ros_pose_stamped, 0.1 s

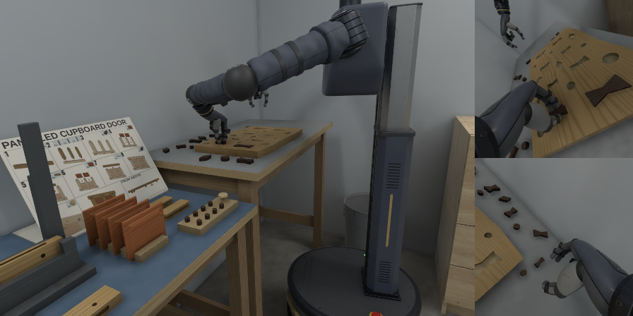R 470 -385 972, 0 0 -100, 100 0 0, 50, tips 15 14 124, 23 80 125, 6 79 125, -10 40 66, -21 39 60. L 517 80 883, -1 -6 -100, 22 97 -7, 8, tips 15 -34 124, 23 -57 125, 6 -57 125, -10 -43 56, -22 -42 51. Base. Camera 92 1173 1133, 30 -91 -27, -95 -30 -5
right_pose: {position: {x: 0.4697, y: -0.3855, z: 0.9724}, orientation: {x: -0.706, y: -0.708, z: -0.002, w: 0.001}}
right_gripper: {position: 0.0505}
right_thumb: {thumb_x: 0.0151, thumb_y: 0.0140, thumb_z: 0.1240}
right_index: {index_x: 0.0233, index_y: 0.0796, index_z: 0.1251}
right_middle: {middle_x: 0.0061, middle_y: 0.0793, middle_z: 0.1253}
right_ring: {ring_x: -0.0099, ring_y: 0.0400, ring_z: 0.0664}
right_little: {little_x: -0.0213, little_y: 0.0390, little_z: 0.0599}
left_pose: {position: {x: 0.5173, y: 0.0800, z: 0.8835}, orientation: {x: -0.112, y: -0.993, z: 0.033, w: 0.001}}
left_gripper: {position: 0.0079}
left_thumb: {thumb_x: 0.0148, thumb_y: -0.0339, thumb_z: 0.1240}
left_index: {index_x: 0.0234, index_y: -0.0566, index_z: 0.1252}
left_middle: {middle_x: 0.0064, middle_y: -0.0569, middle_z: 0.1249}
left_ring: {ring_x: -0.0102, ring_y: -0.0426, ring_z: 0.0557}
left_little: {little_x: -0.0218, little_y: -0.0415, little_z: 0.0512}
base: {forward: 0.0000, left: 0.0000, turn_left: 0.000}

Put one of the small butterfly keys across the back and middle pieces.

right_pose: {position: {x: 0.4702, y: -0.3852, z: 0.9722}, orientation: {x: -0.706, y: -0.708, z: -0.001, w: 0.001}}
right_thumb: {thumb_x: 0.0152, thumb_y: 0.0147, thumb_z: 0.1240}
right_index: {index_x: 0.0233, index_y: 0.0798, index_z: 0.1251}
right_middle: {middle_x: 0.0061, middle_y: 0.0792, middle_z: 0.1258}
right_ring: {ring_x: -0.0099, ring_y: 0.0401, ring_z: 0.0669}
right_little: {little_x: -0.0210, little_y: 0.0391, little_z: 0.0600}
left_pose: {position: {x: 0.5173, y: 0.0803, z: 0.8814}, orientation: {x: -0.112, y: -0.993, z: 0.033, w: 0.002}}
left_gripper: {position: 0.0000}
left_thumb: {thumb_x: 0.0158, thumb_y: -0.0399, thumb_z: 0.1220}
left_index: {index_x: 0.0234, index_y: -0.0536, index_z: 0.1242}
left_middle: {middle_x: 0.0065, middle_y: -0.0539, middle_z: 0.1229}
left_ring: {ring_x: -0.0103, ring_y: -0.0429, ring_z: 0.0553}
left_little: {little_x: -0.0213, little_y: -0.0410, little_z: 0.0516}
base: {forward: -0.0001, left: 0.0000, turn_left: 0.000}
